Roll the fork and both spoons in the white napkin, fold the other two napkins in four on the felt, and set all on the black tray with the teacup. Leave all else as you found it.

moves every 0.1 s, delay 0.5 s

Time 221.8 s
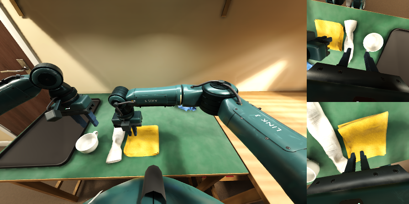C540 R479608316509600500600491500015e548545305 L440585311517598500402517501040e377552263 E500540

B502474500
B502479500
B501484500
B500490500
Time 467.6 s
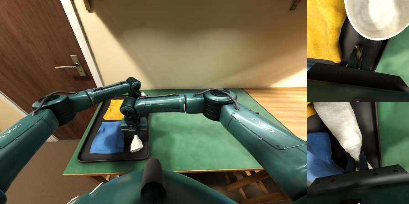C542 R482624317503600500600497499014e553555304 L480624356504600500600496500010e427559302 E500542

L500500500
hold
R499500500500500500510 L500500500500500500510
hold
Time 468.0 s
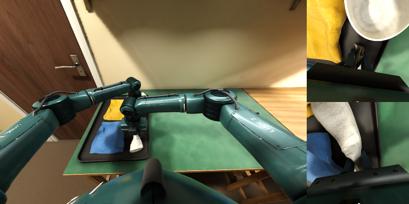C542 R482624317503600500600497499030e553555304 L481624356504600500600496500029e427559302 E500542

hold
hold
R500500500500500500511 L500500500500500500510
hold
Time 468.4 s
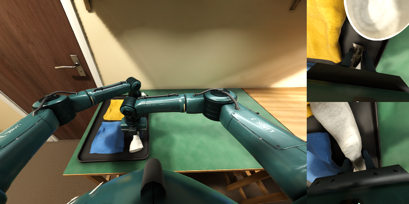C542 R482624317503600500600497499041e553555304 L481624356504600500600496500039e427559302 E500542

hold
hold
R500500500500500500511 L500499500500500500510
hold
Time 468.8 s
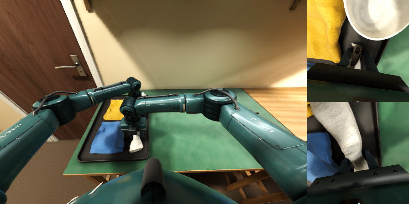C542 R482624317503600500600497499051e553555304 L481624356504600500600496500049e427559302 E500542

hold
hold
hold
hold
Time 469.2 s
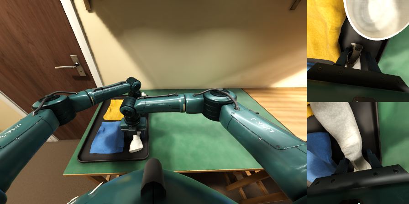C542 R482624317503600500600497499062e552555304 L481624356504600500600496500059e427559302 E500542

R500496500 L499497500
R500492500 L499493500
R500487500 L499486500e497490502
R500484500 L499482500
R500481500 L499479500
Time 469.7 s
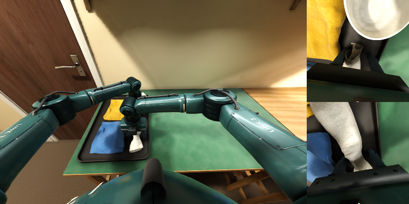C542 R482624317503600500600497500064e552555304 L481624356504600500600496500060e427559302 E500542

R500479500 L499478500
R500480500 L498478500
R500482500500500500506 L499480500500500500508
R500487500 L499485501
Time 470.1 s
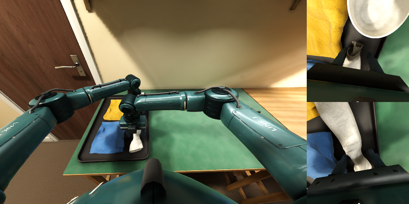C542 R481619317503600500600497499064e553552305 L480619356504600500600496500060e425555302 E500542

R500491500 L499491500
L500496500
hold
R500500500
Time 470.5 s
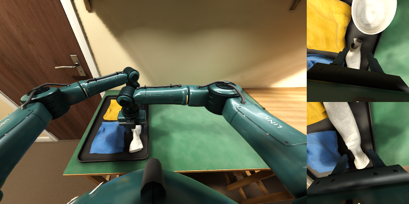C542 R481610317503600500600497500065e554548305 L479609356504600501600496500061e424551303 E500542

L500500500
hold
hold
R502494500 L498494499
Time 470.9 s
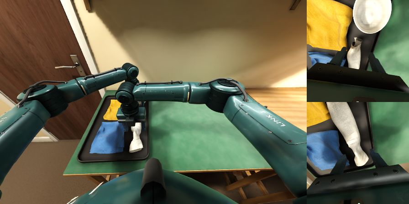C542 R481607317503600500600497499070e554547305 L479607356504600500600496500068e424550303 E500542

R504488499 L495486498
R506481498 L492478497
R508476498 L489474496
R511476498 L487474496
R513479497500500500504e513486501 L485477495499500500505
R516485497 L483482492e482489493
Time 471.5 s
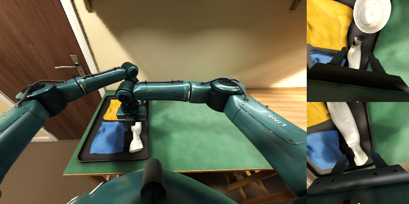C542 R483604317503600500600497500070e555546306 L478602355504600500600496499068e422549302 E500542

R519489496500500500506 L479487489500500500508
R524491496 L473489486
R529492496499500500504 L468490483499500501505
R534492495 L463490480
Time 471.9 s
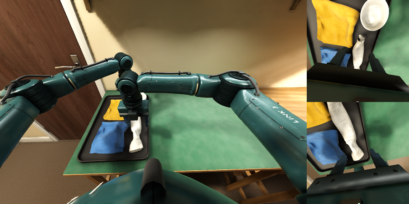C542 R487595316503600500600497499073e560540306 L473592353504600500600496499069e417544301 E500542

R538492494500500500504 L459491477499500501504
R540492494 L456491474
R542493494500500501505e541496486 L454491473499500500505
R544494494e544494482 L453492472
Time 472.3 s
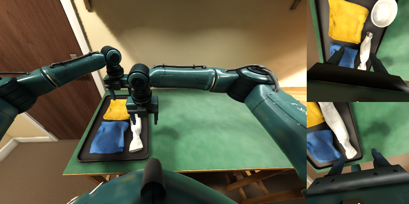C542 R497590314502600500600498499083e571538305 L461587347503600500600497499082e405541296 E500542

R544494495500500500504 L454493472500500501505
R542495495 L456494473
R540495495499500500505 L457494474499500501504
R537496495 L460494476
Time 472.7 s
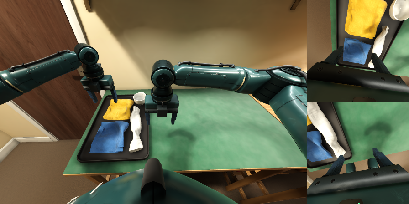C542 R515587311501600500600499499092e589537300 L442583337503600500600497499091e389540283 E500542

R534496495500500500504 L464495478499500501505
R529497496 L469497481
R523498497500500500505 L475497485500500501505
R517499498 L482498490
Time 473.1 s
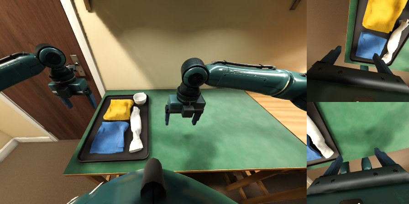C542 R534584309500600500600500500101e606536291 L422580325501600500600499499100e377540266 E500542

R511499499 L489499494
L495500497
R501500500
L500500500
